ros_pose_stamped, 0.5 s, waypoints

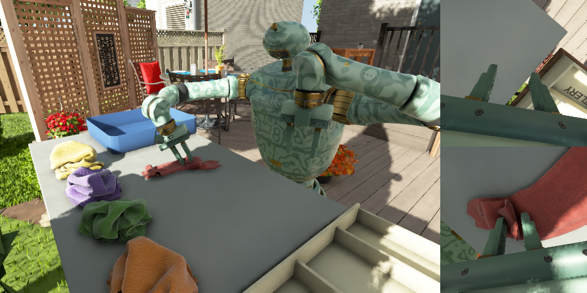R 551 -103 828, -36 24 -90, 73 -53 -43, 24. L 444 288 972, 0 0 -100, -35 94 0, 50. Base. Camera 975 620 1232, -58 -72 -39, -78 62 1
right_pose: {position: {x: 0.5514, y: -0.1030, z: 0.8284}, orientation: {x: -0.868, y: -0.444, z: 0.107, w: 0.195}}
right_gripper: {position: 0.0240}
left_pose: {position: {x: 0.4439, y: 0.2877, z: 0.9719}, orientation: {x: 0.179, y: -0.984, z: 0.002, w: 0.001}}
left_gripper: {position: 0.0503}
base: {forward: 0.0000, left: 0.0000, turn_left: 0.000}

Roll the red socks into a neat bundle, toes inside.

right_pose: {position: {x: 0.5561, y: -0.1066, z: 0.8518}, orientation: {x: -0.877, y: -0.448, z: 0.083, w: 0.148}}
right_gripper: {position: 0.0300}
base: {forward: 0.0000, left: -0.0001, turn_left: 0.000}
